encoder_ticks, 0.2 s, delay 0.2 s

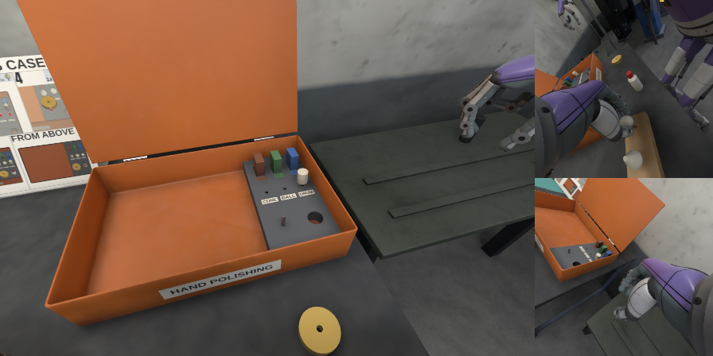R joints 148 97 -95 111 104 -77 -13, 415 -403 242, 0 0 -100, 88 48 0, 31, tips 15 24 125, 23 70 126, 6 69 125, -10 40 66. L joints 101 108 -89 138 115 -54 -65, 262 274 75, 0 1 -100, -15 99 1, 18, tips 15 -29 124, 24 -61 125, 6 -62 125, -10 -42 56. Torso joints 387. Base. Head -12 44. Camera 180 -17 451, 70 -15 -69, -21 -98 0
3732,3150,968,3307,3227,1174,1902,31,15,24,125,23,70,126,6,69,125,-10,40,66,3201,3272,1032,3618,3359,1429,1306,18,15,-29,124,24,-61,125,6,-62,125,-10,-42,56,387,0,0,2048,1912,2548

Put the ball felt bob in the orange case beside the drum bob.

3732,3150,967,3307,3227,1174,1902,31,15,24,125,23,70,126,6,70,125,-10,41,66,3217,3282,1071,3625,3387,1392,1323,2,17,-43,120,23,-54,123,6,-56,123,-10,-43,56,387,0,0,2048,1913,2548
